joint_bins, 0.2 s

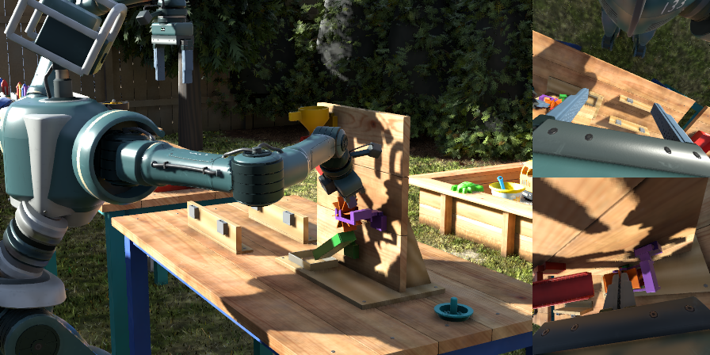R joints 85 76 -82 105 -91 50 46, 542 -330 202, 60 33 -73, -12 -87 -49, 2. L joints 157 11 -108 84 -25 98 -113, 298 3 471, 0 0 -100, 0 100 1, 110. Torso joints 264. Base. Camera -635 -1580 594, 59 78 -19, 80 -60 -1

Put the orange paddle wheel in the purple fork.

128 128 128 128 128 128 128 39 128 128 128 128 128 128 128 255 128 128 128 128
